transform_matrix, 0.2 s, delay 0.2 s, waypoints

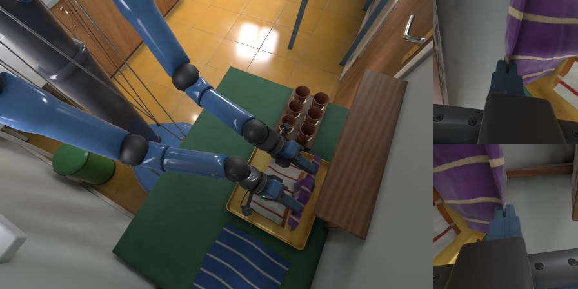R 793 -54 131, 91 1 -41, 41 1 91, 2. L 792 81 131, 92 1 -40, -40 0 -92, 2. Base. Camera 656 -197 796, -25 30 -92, 87 48 -8
right matrix: -0.010 0.405 0.914 0.793 1.000 0.007 0.007 -0.054 -0.003 0.914 -0.405 0.131; gripper: 0.002
left matrix: 0.012 -0.403 0.915 0.792 -1.000 -0.005 0.011 0.081 0.000 -0.915 -0.403 0.131; gripper: 0.002
base: 0.000 0.000 0.000

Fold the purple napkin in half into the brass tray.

right matrix: -0.009 0.461 0.887 0.767 1.000 0.010 0.006 -0.054 -0.006 0.887 -0.461 0.114; gripper: 0.003
left matrix: 0.008 -0.464 0.886 0.766 -1.000 -0.007 0.005 0.081 0.004 -0.886 -0.464 0.114; gripper: 0.003
